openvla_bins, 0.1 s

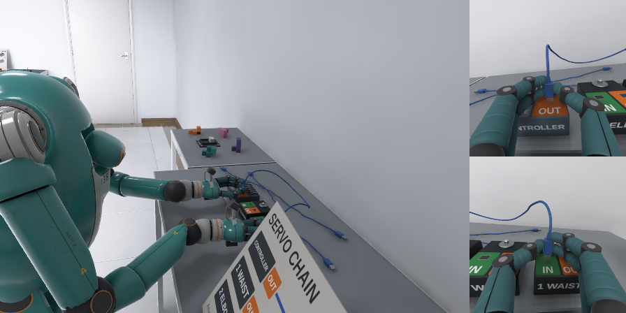R 107 200 929, 97 1 23, 22 20 -95, 8, tips 0 -13 144, 12 11 145, -12 13 146. L 23 107 1181, 94 -4 34, 32 49 -81, 8, tips 0 15 145, 12 -9 146, -12 -10 146. Base. Camera 582, 5 -94 -34

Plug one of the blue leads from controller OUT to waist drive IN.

128 130 129 128 128 128 0 128 128 128 128 128 128 128 128 128 128 129 128 128 128 128 0 128 126 127 128 129 127 128 129 127 128 128 128
